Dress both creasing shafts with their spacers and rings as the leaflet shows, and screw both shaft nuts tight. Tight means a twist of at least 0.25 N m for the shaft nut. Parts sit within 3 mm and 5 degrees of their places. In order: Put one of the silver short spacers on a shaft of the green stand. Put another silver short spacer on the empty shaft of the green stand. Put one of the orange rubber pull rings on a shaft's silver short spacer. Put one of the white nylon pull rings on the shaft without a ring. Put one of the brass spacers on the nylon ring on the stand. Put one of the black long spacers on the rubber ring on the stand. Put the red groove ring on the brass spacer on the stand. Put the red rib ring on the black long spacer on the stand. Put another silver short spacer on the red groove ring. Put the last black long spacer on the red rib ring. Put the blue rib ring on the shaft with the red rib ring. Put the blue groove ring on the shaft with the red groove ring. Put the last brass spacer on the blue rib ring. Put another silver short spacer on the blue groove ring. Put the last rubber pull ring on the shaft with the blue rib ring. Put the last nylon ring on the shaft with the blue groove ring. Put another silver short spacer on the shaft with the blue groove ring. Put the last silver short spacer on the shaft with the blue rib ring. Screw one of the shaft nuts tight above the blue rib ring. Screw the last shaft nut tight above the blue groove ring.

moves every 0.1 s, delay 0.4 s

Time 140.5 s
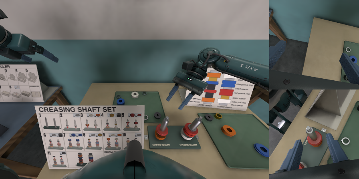C541 R533576313448573456436500577048e614542287 L395543348499579562600500501110e367527250 E500541

R452523516501497500500e454507528
R453525515503496498500
R453527514504495497500
R454528513505495496500
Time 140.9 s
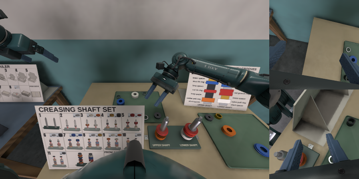C541 R511582320445568452435500576048e597547300 L395543348499579562600500501110e367527250 E500541

R454530512506495495500
R455530511507495495500
R457531508507495495500
R461531505506496495500
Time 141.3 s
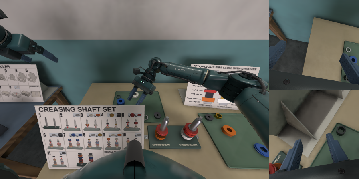C541 R490592325451571450429501571048e575549309 L395543348499579562600500501110e367527250 E500541

R472531502504497497500
R485528501503499498500
R495518501
R499507500501500500500
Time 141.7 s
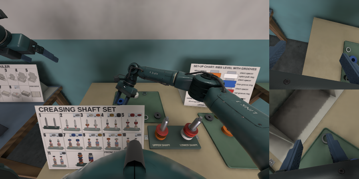C541 R471604329460579453424500565048e550553311 L395543348499579562600500501110e367527250 E500541

hold
hold
hold
hold
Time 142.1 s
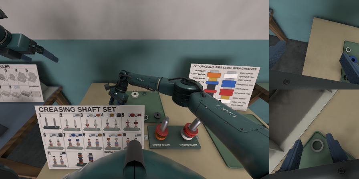C541 R464614329463581455423500564048e544556309 L395543348499579562600500501110e367527250 E500541

R500513500
R500527499
R500532498
R500529499
R500523500
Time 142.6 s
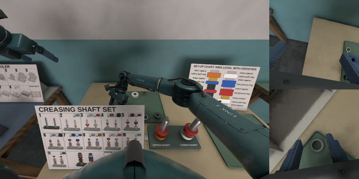C541 R465616329463581455423500564048e544557309 L395543348499579562600500501110e367527250 E500541

R500517500
R499510500
R500505500
hold
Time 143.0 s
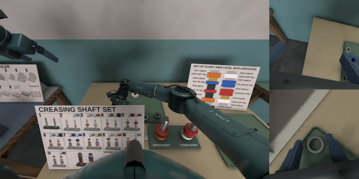C541 R465628328463581455423500564048e541564307 L395543348499579562600500501110e367527250 E500541

hold
hold
R500500501500500500476
hold
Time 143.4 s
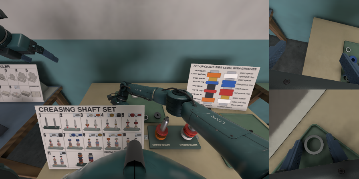C541 R464631328463581455423500564048e539565306 L395543348499579562600500501110e367527250 E500541

hold
hold
hold
hold
R500496499
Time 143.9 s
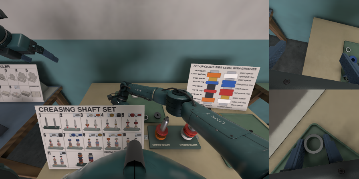C541 R464631329463581455423500564035e539565306 L395543348499579562600500501110e367527250 E500541

R500487499
R500477501
R500470501
R500468501
R501471501e506483506
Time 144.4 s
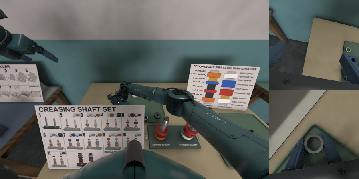C541 R464629328463581455423500564034e541564306 L395543348499579562600500501110e367527250 E500541

R501479500e505486504
R501490500
hold
hold
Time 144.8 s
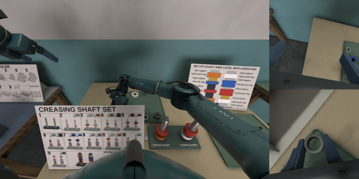C541 R465616329463581455423500564034e544557309 L395543348499579562600500501110e367527250 E500541

R506488498
R514476494500499500500
R524471491501498500500
R532471487501496499500
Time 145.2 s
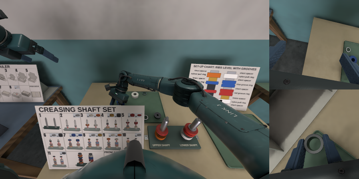C541 R465614329463581455423500564034e545556310 L395543348499579562600500501110e367528250 E500541

R538471486501495499500
R540472485501494499500
R541473485500493499500
R541474486500494499500
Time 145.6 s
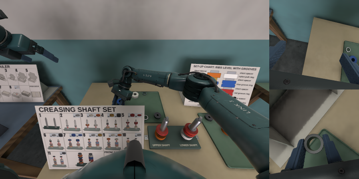C541 R474602325464582455421499561034e558549311 L395543348500579562600500501110e367528250 E500541

R541475486500495499500e537484491
R541475485500495499500e536484488
R541476484498496500500e537488485
R541477483
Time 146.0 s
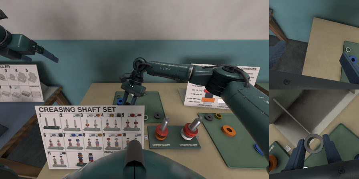C541 R492591319469583454416499554034e576543310 L395543348500579562600500501110e367528250 E500541

R541479481498498501500
R541481479497499501500
R539487478497499501500
R535495478
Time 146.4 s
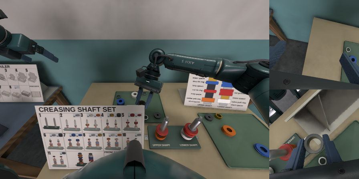C541 R510581313472583452414500550034e592537303 L395543348500579562600500501110e367528250 E500541

R526506482
R516513488498500500500
R507511495
hold
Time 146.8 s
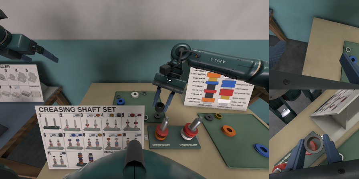C541 R527575304471582450413499549034e607537293 L395543348500579562600500501110e367528250 E500541

hold
hold
R501506499e502498498
R502513498501500500500
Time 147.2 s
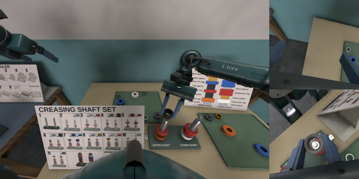C541 R531579300471581449413500549034e611539289 L395543348500579561600500501110e367528250 E500541

R501516499
R501516500
R500518500
R500521500
R500527500
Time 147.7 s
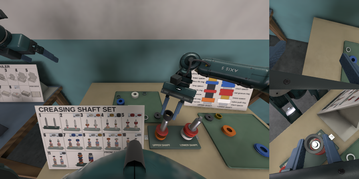C541 R531583300471581449413500549034e612539289 L395543348499579562600500501110e367527250 E500541

R500533500
R501533500
R501530500
R500522500
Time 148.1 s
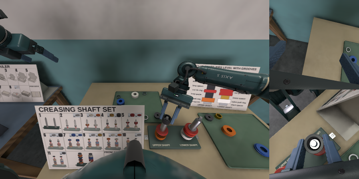C541 R531591300471581449413500549034e612544289 L395543348499579562600500501110e367527250 E500541

R500515500
R500507500
hold
hold
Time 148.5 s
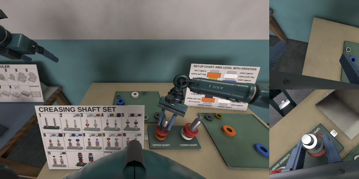C541 R532605300471581449413500549034e611549289 L396543348499579562600500501110e367527250 E500541

hold
R500501500500500500514
hold
hold
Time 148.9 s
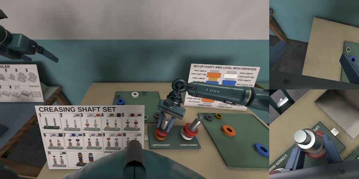C541 R531607300471581449413500549034e611550289 L396543348499579562600500501110e367527250 E500541

R500500500
R501492501e501494500
R502477503e502487500
R502462504e502483500
R501452503e502480500
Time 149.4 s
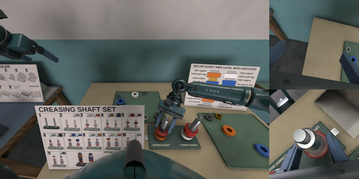C541 R531607300471581449413500549048e611550289 L395543348499579561600500501110e367527250 E500541

R501447501e503478499
R501445500
R510453498499501501522
R526464495498503501500
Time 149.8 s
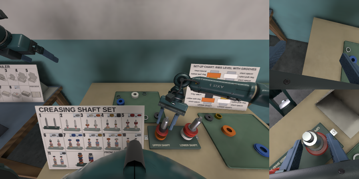C541 R532596301471581449413500549048e612544289 L395543348499579562600500501110e367528250 E500541

R540481494497505502500
R547497496496508503500
R550508498496511503500
R550513499496511503500
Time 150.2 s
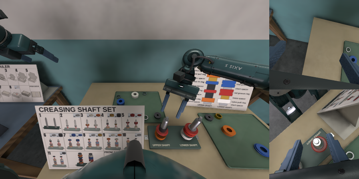C541 R536574301470581450414499551057e616536284 L396543348500579562600500501110e367528250 E500541

R550515501496511503500
R549515503496512502500
R550515504497513502500
R550515506498513502500
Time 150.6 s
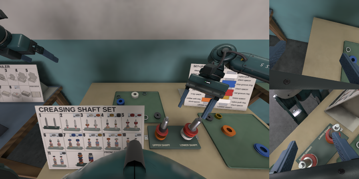C541 R556574299460577450421499562070e627539267 L395543348500579562600500501110e367528250 E500541

R550516506498512502500
R549516506499512501500
R549516506499513500500
R549515505500512499500
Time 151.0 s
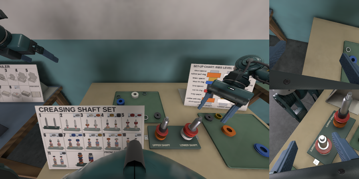C541 R578580301447572455434499576070e632541253 L395543348500579562600500501110e367528250 E500541

R551516504501512498500
R551516503501512498500
R550517501501512497500
R550517498501511496500
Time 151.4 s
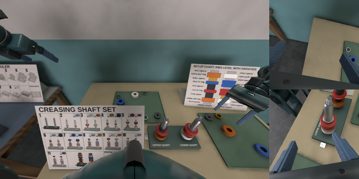C541 R599587304438570465450500587070e633542248 L395543348500579562600500501110e367528250 E500541

R550517494501511495500
R549516489502511494500
R546517483502511494500
R544518477501511494500
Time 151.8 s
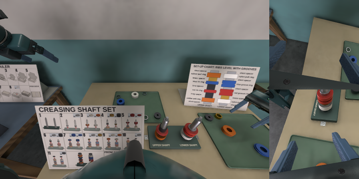C541 R621594305435572477467500594070e633543247 L395543348500579562600500501110e367528250 E500541

R540519473500510495500
R533522471500509496500
R524524476500508497500
R515525484500507497500
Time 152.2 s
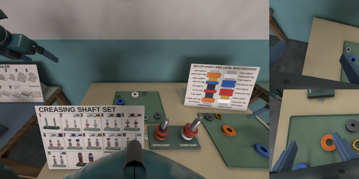C541 R642601299437577490483499599070e633543245 L395543348500579562600500501110e367528250 E500541

R507520492500504498500
R502510497500502499500
hold
R500500499500500500500
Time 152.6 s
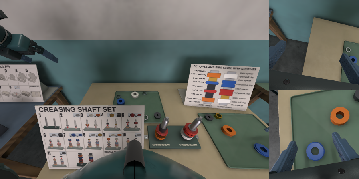C541 R655611288440580498496500600070e633544243 L395543348500579562600500501110e367528250 E500541

hold
hold
R500514501
R500527502
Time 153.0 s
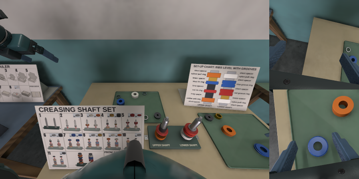C541 R656615287441581500499500600070e633544243 L395543348499579562600500501110e367528250 E500541

R500532502
R500530501
R499525500
R500517500
